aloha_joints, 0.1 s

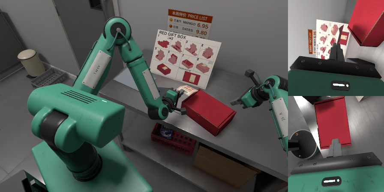R joints 98 30 -88 71 -61 76 -50, 715 -91 189, -1 53 -85, 100 1 0, 0. L joints 131 10 -143 129 -149 87 -124, 605 130 171, 97 17 -19, -18 -4 -98, 0. Torso joints 608. Base. Camera 69 -255 828, 41 55 -73, 76 -64 -5
[2.279, 0.178, -2.500, 2.251, -2.608, 1.521, -2.157, 0.00, 1.710, 0.518, -1.544, 1.237, -1.064, 1.331, -0.879, 0.00, 0.608, 0.000, 0.000, 0.000]

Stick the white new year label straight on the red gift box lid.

[2.218, 0.135, -2.443, 2.145, -2.661, 1.450, -2.222, 0.00, 1.709, 0.520, -1.544, 1.241, -1.064, 1.329, -0.879, 0.00, 0.610, 0.000, 0.000, 0.000]
